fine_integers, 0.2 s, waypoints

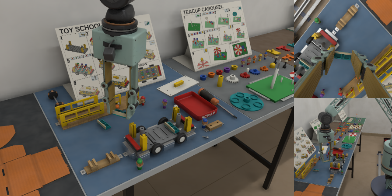R 589 -617 129, 2 -1 -100, 59 -81 3, 51. Base. Camera 860 -19 579, -44 -72 -54, -86 51 2
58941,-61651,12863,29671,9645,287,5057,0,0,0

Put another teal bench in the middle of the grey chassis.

54242,-58683,12863,30922,5456,76,4286,3,-2,2
